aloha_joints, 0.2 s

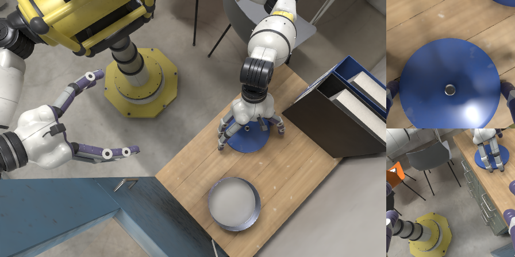R joints 88 46 -37 106 -56 90 -89, 549 -182 1209, -1 78 -63, 96 -18 -23, 202, tips 29 -117 235, 29 116 235, -29 116 235, -29 -116 235. L joints 82 35 -62 101 -110 94 -52, 819 202 885, 40 -15 -90, -36 -93 0, 202, tips 29 129 227, 29 -128 227, -29 -112 234, -29 110 235. Torso joints 435. Camera 827 -83 1926, -15 10 -98, 58 82 0
[1.432, 0.613, -1.082, 1.759, -1.918, 1.645, -0.906, 1.00, 0.029, 0.129, 0.227, 0.029, -0.128, 0.227, -0.029, -0.112, 0.234, -0.029, 0.110, 0.235, 1.527, 0.804, -0.648, 1.852, -0.972, 1.572, -1.551, 1.00, 0.029, -0.117, 0.235, 0.029, 0.116, 0.235, -0.029, 0.116, 0.235, -0.029, -0.116, 0.235, 0.435]

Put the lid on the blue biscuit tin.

[1.450, 0.606, -1.077, 1.748, -1.907, 1.659, -0.908, 1.00, 0.029, 0.130, 0.227, 0.029, -0.128, 0.227, -0.029, -0.097, 0.238, -0.029, 0.096, 0.239, 1.527, 0.805, -0.647, 1.853, -0.972, 1.572, -1.551, 1.00, 0.029, -0.117, 0.235, 0.029, 0.116, 0.235, -0.029, 0.116, 0.235, -0.029, -0.116, 0.235, 0.435]
